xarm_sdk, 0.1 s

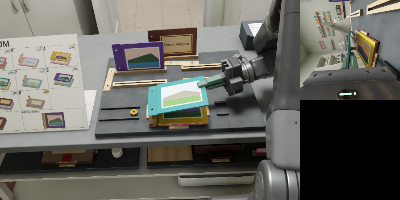R 482 98 984, -14 97 -18, 0 -18 -98, 4. Base. Camera -198 222 1586, 72 4 -69, -2 -100 -8
arm.set_servo_cartesian([481.7, 97.8, 983.9, -100.2, 1.5, 7.7])
arm.set_gripper_position(29)
base.move(0.0, 0.0, 0.0)

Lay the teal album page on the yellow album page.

arm.set_servo_cartesian([481.3, 97.3, 978.3, -100.2, 1.4, 7.7])
arm.set_gripper_position(0)
